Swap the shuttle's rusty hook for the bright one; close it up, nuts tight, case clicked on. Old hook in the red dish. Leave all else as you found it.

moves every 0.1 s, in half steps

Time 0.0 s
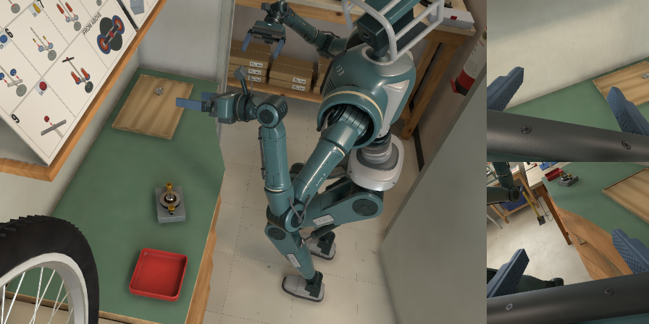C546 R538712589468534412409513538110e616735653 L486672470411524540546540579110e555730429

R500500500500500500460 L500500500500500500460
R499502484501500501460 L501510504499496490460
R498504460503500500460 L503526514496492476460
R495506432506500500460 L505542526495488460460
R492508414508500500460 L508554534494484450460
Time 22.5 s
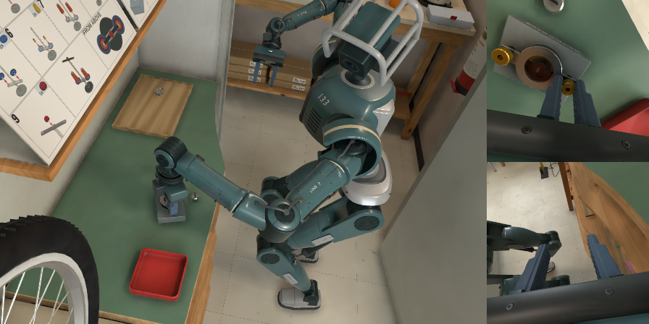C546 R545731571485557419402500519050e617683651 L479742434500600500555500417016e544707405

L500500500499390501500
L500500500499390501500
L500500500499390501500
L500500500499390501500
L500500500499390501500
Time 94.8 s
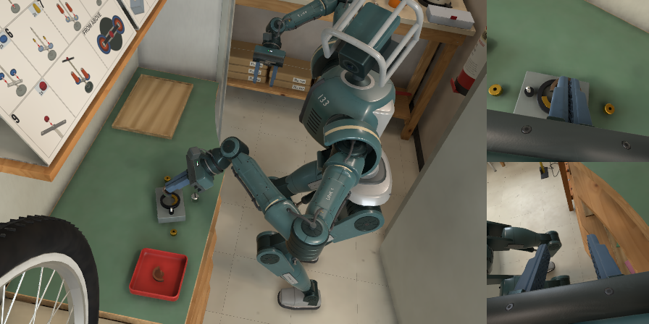C546 R545731571485557419402500519050e617683650 L474735445422560484480500598002e561706393

L502518487
L501510499
hold
L500500500
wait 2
L499504501
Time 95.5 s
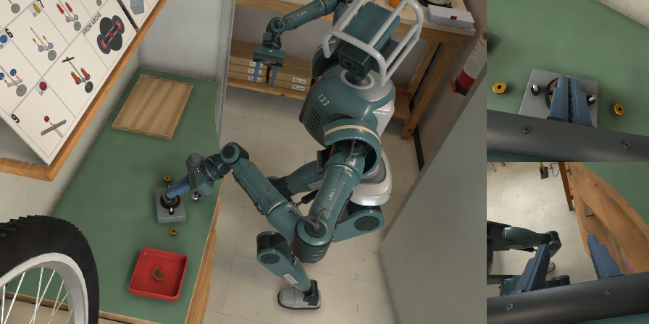C546 R545731571485557419402500519050e617683650 L475738443422560483479500598002e562706393

L500510500
L500516500500498500500
L500518500
L500516500
L500510500
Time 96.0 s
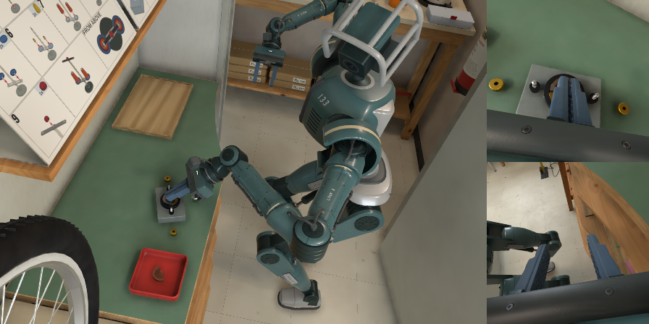C546 R545731571485557419402500519050e617683650 L474741443422560482478500598002e562707393

hold
hold
hold
L500500500500500500512
hold
hold
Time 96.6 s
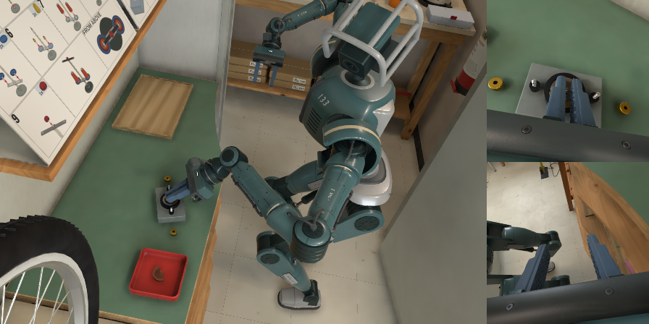C546 R545731571485557419402500519050e617683650 L474742443422560482478500598012e562707393

hold
L500498500
L500494500
L500486500
L500482500
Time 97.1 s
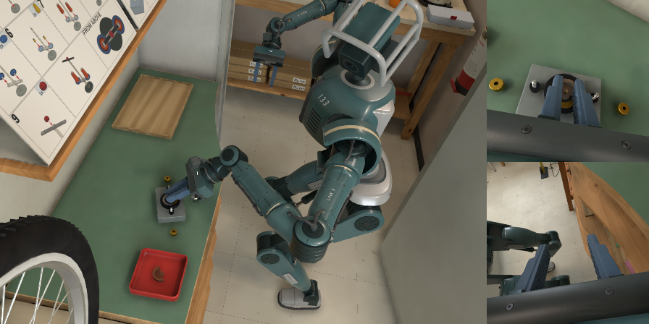C546 R545731571485557419402500519050e617683650 L474740443422560483478500598014e562706393

L510482519500500500540
L527486551500500500540
L543496579500502500540
L548508587500500500540
L547514586500500500540
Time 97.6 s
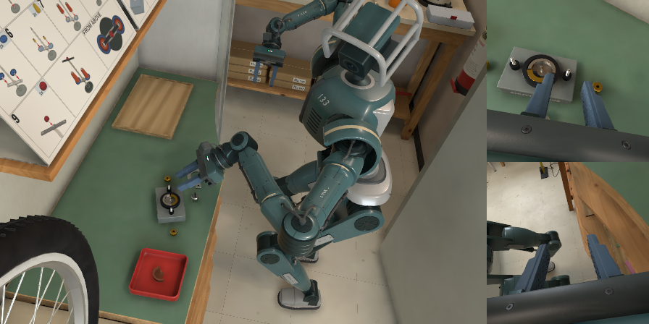C546 R545731571485557419402500519050e617683650 L482738457422560483479500598041e554707397

L547516583500500500540e436506546
L536514566500500500540e446500544
L523510544500500500540e463506533
L512508524501500499540e480504519
L508506514501500499533e490504507
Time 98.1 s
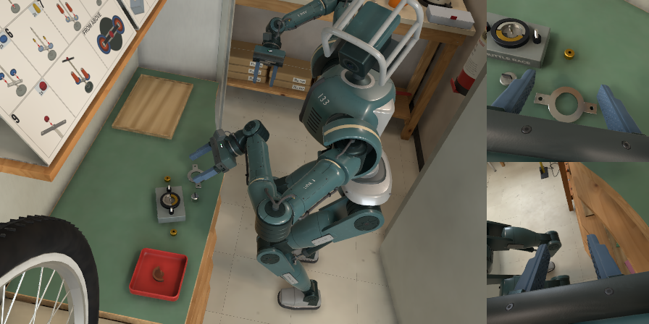C546 R544731571485557419402500519050e617683651 L489741472422560483479500598086e542708407

L506504509
L504504507
hold
L500502503
L501500501
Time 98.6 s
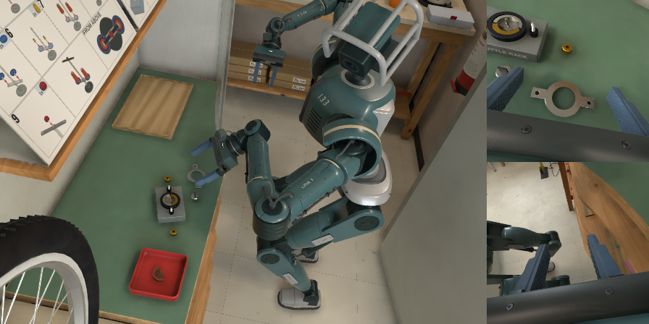C546 R545731571485557419402500519050e617683651 L490742473422560483478500598110e540709408

hold
hold
hold
L500520500
L500540500
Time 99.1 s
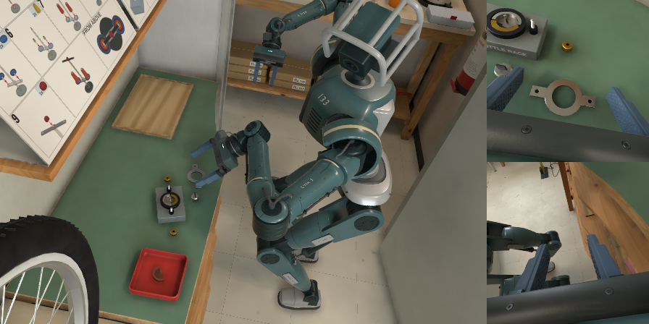C546 R545731571485557419402500519050e617683651 L491745473422560483478500598110e540710408

L500542500
L500528500
L500512500
hold
hold
L500502500500500500460
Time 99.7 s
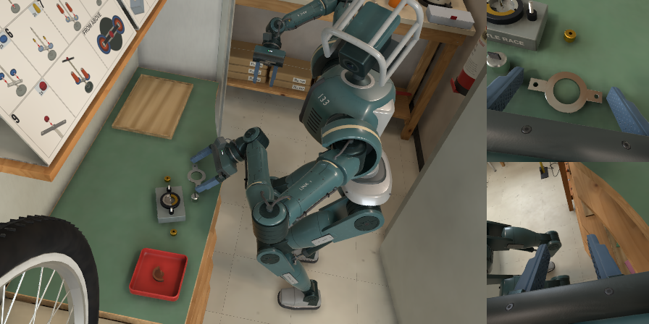C546 R545731571485557419402500519050e617683651 L490750473422560483478500598110e541713409

L500500500500500500460
L499502501500500500460
L499500501500500500460
L500502500500500500490
L500502500500500500490
L500502500500500500490
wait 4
L500492500
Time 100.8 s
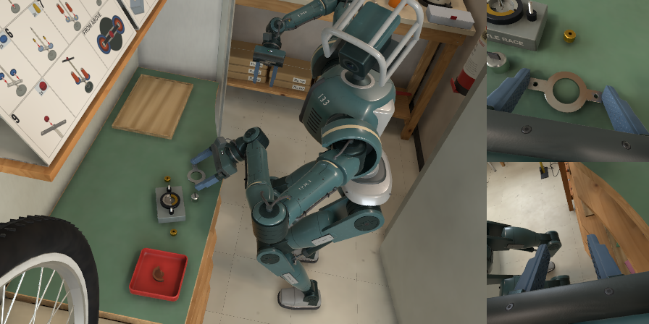C546 R545731571485557419402500519050e617683651 L490750473422560483478500598095e540713409

L499478496
L485456473
L470444449
L459446429
Re500502500 L456456420e565472449
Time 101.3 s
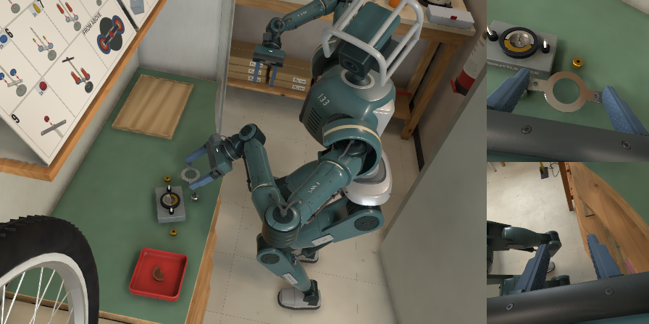C546 R545731571485557419402500519050e617683651 L485740464422560483478500598095e548708402

L455470416499502501500e566478453
L453480414
L459490426
L470498443
L482506467
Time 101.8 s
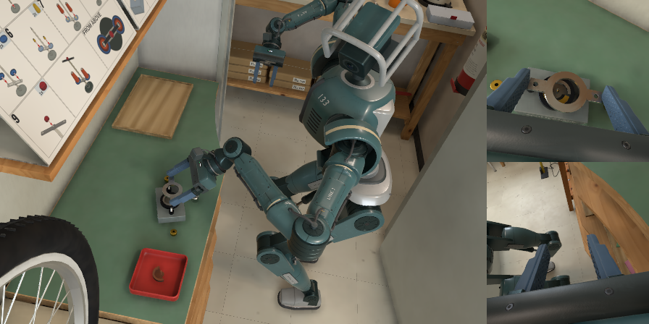C546 R545731571485557419402500519050e617683651 L476735446422560484479500598095e561705393

L495512489
hold
L500504500
hold
L500500500
hold
L501502501
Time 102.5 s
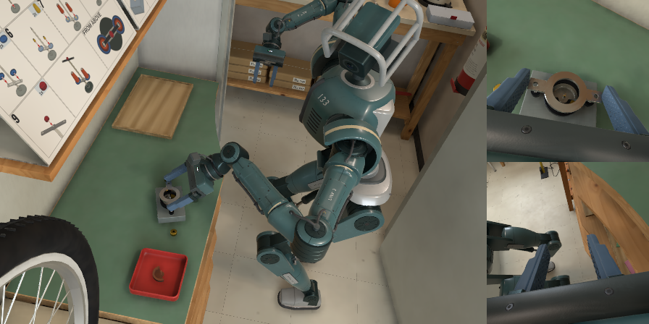C546 R545731571485557419402500519050e617683651 L474737443422560483479500598095e562706393

L500506500500498500500
L500510500
L500512500
hold
L500506500
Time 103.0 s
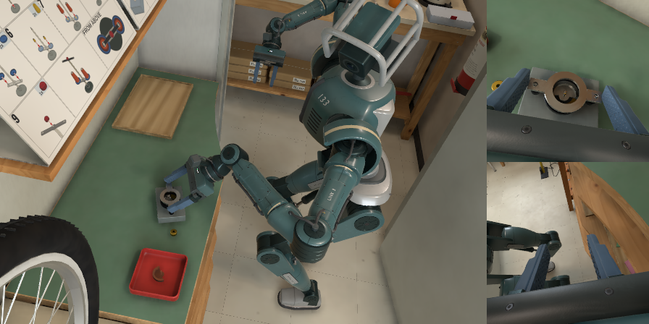C546 R545731571485557419402500519050e617683651 L474739443422560483478500598095e562706393

hold
hold
L500506500
L500514500
L500514500
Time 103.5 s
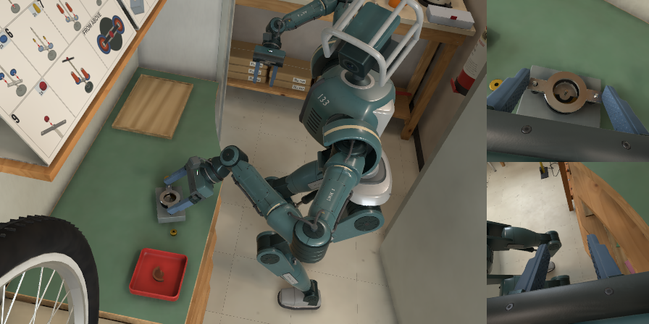C546 R545731571485557419402500519050e617683651 L474740443422560483478500598095e562707393

L500510500
hold
hold
hold
L500502500499500499515
hold
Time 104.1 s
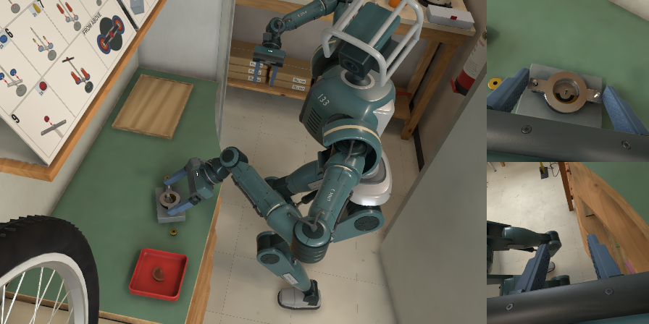C546 R545731571485557419402500519050e617683651 L474742443422560483478500598101e562707393

L500500500500500500500
hold
L500496500
L500490500
L500480500
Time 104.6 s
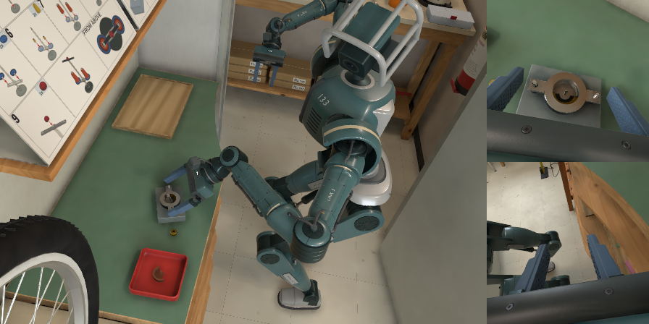C546 R545731571485557419402500519050e617683651 L474741443422560483478500598110e562707393

L500470500
L502476484507494485460
L508490459519486459460
L512502441531480440460
L517508437532476433460
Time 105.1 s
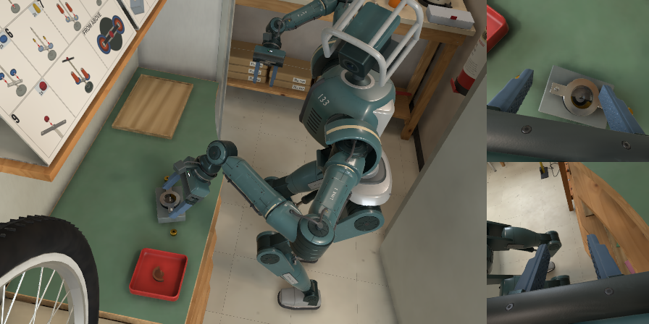C546 R545731571485557419402500519050e617683651 L476737434445583487467493594082e562704393

L519512440529474433460
L521516441525472431460e463484522
L521518447519472437460
L516522459512478449467
L510526473509484466500
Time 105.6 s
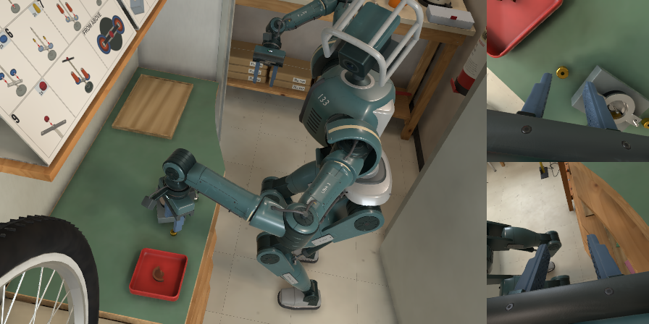C546 R545731571485557419402500519050e617683651 L481741422493600498446497584042e553701398

L504524487503492483500
L501518496
L500512500
L499506499
hold
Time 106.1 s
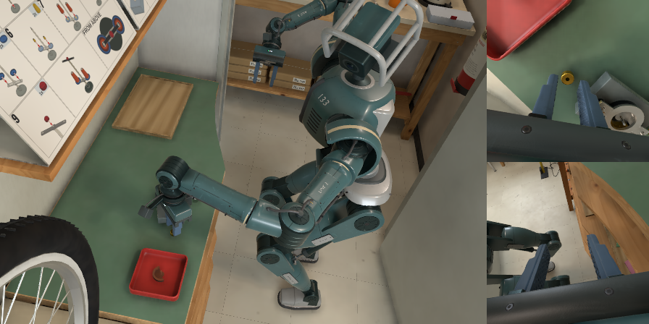C546 R545731571485557419402500519050e617683651 L481745421500600500443500582027e551702399

hold
L500500500
hold
L500510500
L500526500
L503532500
L501526501
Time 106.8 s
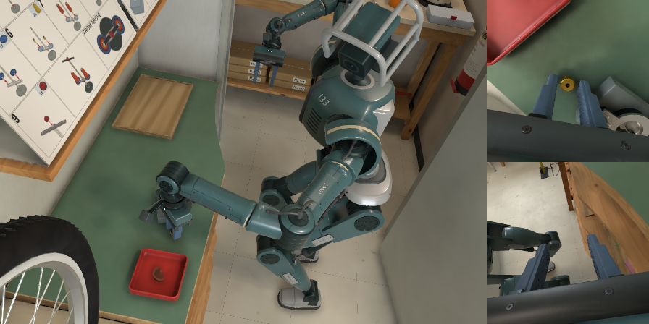C546 R545731571485557419402500519050e617683651 L481749421500600500443500582027e552703399

L500516500
hold
hold
hold
L500500500500500500473
hold
